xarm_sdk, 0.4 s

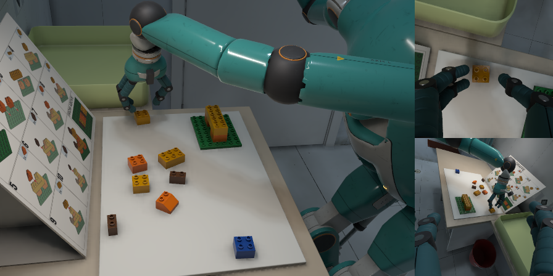R 291 -392 302, 56 73 -39, 81 -40 42, 126, tips 0 -75 146, 12 74 147, -12 74 147. L 578 -214 63, 1 -31 -95, -100 -9 2, 42, tips 0 30 146, 12 -29 147, -12 -29 146. Base. Camera 695 657 586, -25 -78 -58, -96 26 6
right.set_servo_cartesian([290.8, -392.5, 302.5, 132.3, -55.1, 105.5])
right.set_gripper_position(850)
right.move_thumb(0.0, -74.9, 145.6)
right.move_index(11.5, 73.6, 146.7)
right.move_middle(-11.5, 73.6, 146.7)
left.set_servo_cartesian([577.6, -213.8, 62.9, 179.1, -18.1, -84.5])
left.set_gripper_position(284)
left.move_thumb(0.0, 30.2, 145.5)
left.move_index(11.5, -29.2, 146.7)
left.move_middle(-11.5, -28.9, 146.2)
base.move(0.0, 0.0, 0.0)

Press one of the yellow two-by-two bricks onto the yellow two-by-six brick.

right.set_servo_cartesian([290.8, -392.4, 302.5, 132.2, -55.1, 105.6])
left.set_servo_cartesian([581.3, -215.7, 59.7, 179.6, -18.2, -84.6])
left.move_thumb(0.0, 29.5, 145.6)
left.move_index(11.5, -29.3, 146.6)
left.move_middle(-11.5, -28.3, 146.1)
